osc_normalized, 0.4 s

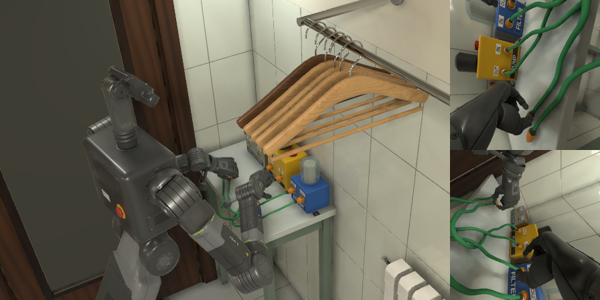R 464 -23 909, 60 0 -80, 44 84 33, 19, tips 15 23 124, 15 71 125, 6 44 74, -10 40 66, -21 39 60. L 471 231 826, 36 45 -82, -77 63 0, 4, tips 15 -33 123, 16 -61 124, 7 -43 73, -10 -40 65, -22 -39 59. Base. Camera -486 -1259 2163, 45 70 -56, 80 -59 -10

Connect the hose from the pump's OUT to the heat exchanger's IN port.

[0.000, 0.000, 0.000, 0.000, 0.000, 0.000, 0.60, 0.000, 0.000, 0.000, 0.000, 0.000, 0.000, 0.000, 0.000, 0.000, 0.000, 0.000, 0.000, 0.000, 0.000, 0.000, 0.012, -0.009, -0.056, 0.000, 0.000, 0.000, 0.89, 0.000, -0.012, 0.002, 0.000, 0.001, 0.002, 0.000, -0.003, 0.000, 0.000, -0.005, 0.000, 0.006, 0.000, -0.007, 0.000, 0.000, 0.000]
